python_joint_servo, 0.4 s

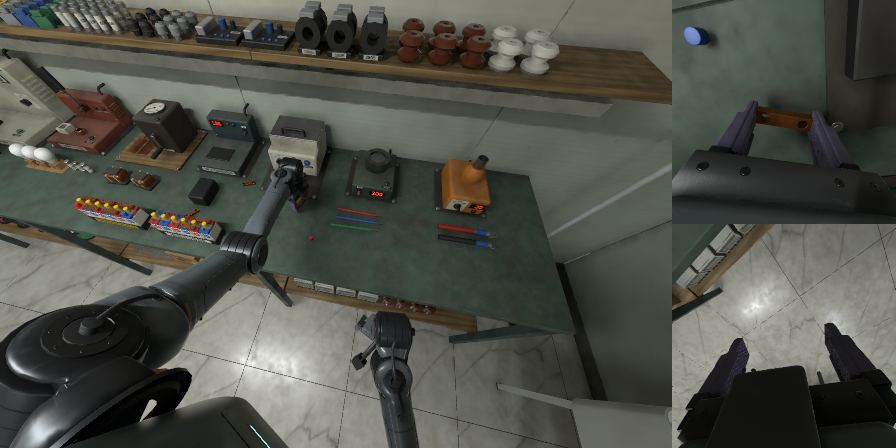R joints 0 6 -44 114 12 -111 32, 321 -24 986, 0 0 -100, 0 -100 0, 94. L joints 36 17 21 45 -4 -84 -108, 574 510 920, 0 0 -100, 100 8 0, 61. Torso joints 596. Base. Camera 214 40 1713, 40 31 -86, 60 -80 0
right.servo_j([0.004, 0.102, -0.766, 1.992, 0.218, -1.932, 0.564])
right.gripper.move(0.094)
left.servo_j([0.631, 0.293, 0.372, 0.784, -0.067, -1.469, -1.888])
left.gripper.move(0.061)
torso.move(0.596)
base.move(0.000, 0.000, 0.000)

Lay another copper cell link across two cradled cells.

left.servo_j([0.461, 0.295, 0.537, 1.114, 0.038, -1.657, -1.741])
left.gripper.move(0.051)
